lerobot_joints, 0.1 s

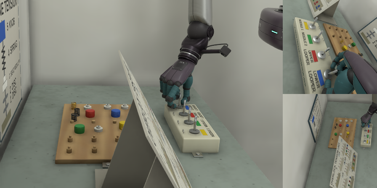R joints 33 63 -1 123 -77 -40 -9, 352 -60 28, 0 0 -100, 64 77 0, 18, tips 17 23 107, 17 70 108, 6 43 72, -10 41 63, -22 40 56. Torso joints 842. Base. Camera 511 1062 423, -4 -95 -30, -100 3 5
{"j1.pos": 33.0, "j2.pos": 63.1, "j3.pos": -1.4, "j4.pos": 122.6, "j5.pos": -77.1, "j6.pos": -39.5, "j7.pos": -8.7, "grip.pos": 19, "thumb_x.pos": 16.6, "thumb_y.pos": 23.1, "thumb_z.pos": 107.0, "index_x.pos": 17.0, "index_y.pos": 70.2, "index_z.pos": 108.1, "middle_x.pos": 6.4, "middle_y.pos": 42.9, "middle_z.pos": 71.7, "ring_x.pos": -9.9, "ring_y.pos": 40.5, "ring_z.pos": 63.0, "little_x.pos": -21.9, "little_y.pos": 39.7, "little_z.pos": 55.8, "t1.pos": 841.7, "forward.pos": 0.0, "left.pos": 0.0, "turn_left.pos": 0.0}

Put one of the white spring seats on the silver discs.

{"j1.pos": 33.0, "j2.pos": 59.4, "j3.pos": -1.5, "j4.pos": 124.5, "j5.pos": -79.3, "j6.pos": -39.2, "j7.pos": -6.0, "grip.pos": 19, "thumb_x.pos": 16.6, "thumb_y.pos": 24.1, "thumb_z.pos": 106.0, "index_x.pos": 17.0, "index_y.pos": 70.3, "index_z.pos": 108.1, "middle_x.pos": 6.5, "middle_y.pos": 43.5, "middle_z.pos": 73.0, "ring_x.pos": -9.9, "ring_y.pos": 41.4, "ring_z.pos": 64.1, "little_x.pos": -21.5, "little_y.pos": 39.9, "little_z.pos": 57.0, "t1.pos": 841.8, "forward.pos": 0.0, "left.pos": -0.1, "turn_left.pos": 0.0}
